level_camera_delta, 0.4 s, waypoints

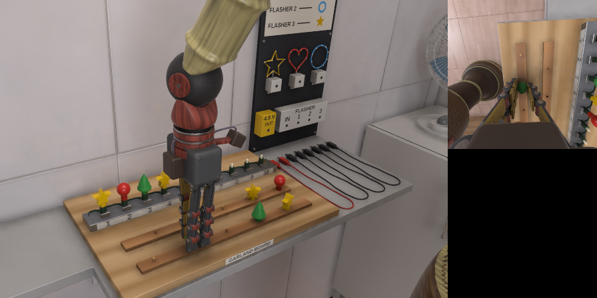R -33 464 597, 0 100 0, -57 1 82, 23. Camera 518, 2 45 89, 100 -5 0

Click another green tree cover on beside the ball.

R501449556501499500491
